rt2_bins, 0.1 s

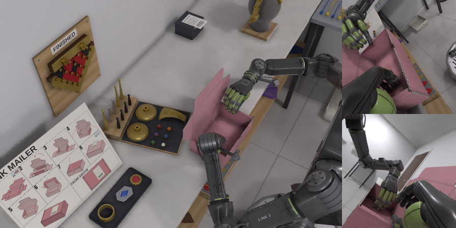R 443 -80 99, 4 71 -71, 4 70 71, 25, tips 15 30 124, 21 70 126, 4 70 125, -13 71 122, -27 72 109. L 431 105 20, 10 7 -99, -4 100 6, 58, tips 15 -10 124, 20 -84 125, 4 -82 125, -12 -78 122, -27 -80 109. Base. Camera 146 877 1262, 34 -54 -77, -85 -53 0

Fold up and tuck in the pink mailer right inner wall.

0 128 128 124 128 128 128 170 128 126 128 128 128 128 128 128 128 128 128 128 128 128 128 128 128 128 128 128 128 105 128 128 128 128 128 128 128 128 128 128 128 128 128 128 128 128 128 128
